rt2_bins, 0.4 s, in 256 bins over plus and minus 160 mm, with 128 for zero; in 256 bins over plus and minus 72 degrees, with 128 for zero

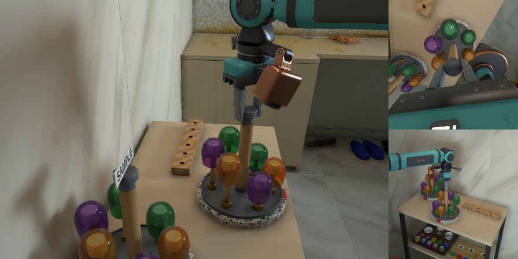R 531 -271 1015, 0 0 -100, -85 -53 0, 38. Camera 621 371 1316, 4 -88 -47, -100 -4 0

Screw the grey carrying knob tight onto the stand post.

0 128 128 128 128 128 44 175
